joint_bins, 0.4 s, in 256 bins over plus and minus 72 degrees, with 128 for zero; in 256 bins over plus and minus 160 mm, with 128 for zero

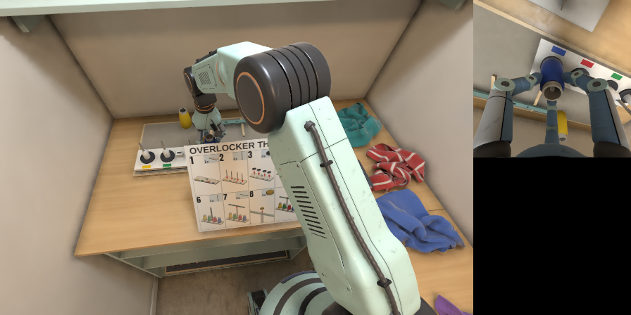R joints -22 46 74 -1 57 -58, 559 235 113, -2 1 -100, 16 99 0, 36, tips 0 -26 146, 23 13 147, -22 12 147. Torso joints 315. Base. Camera 41 201 707, 58 -7 -81, -12 -99 0

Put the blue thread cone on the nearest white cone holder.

128 126 128 128 130 128 94 128 119 129 137 133 130 118 134 130 128 128 128 128
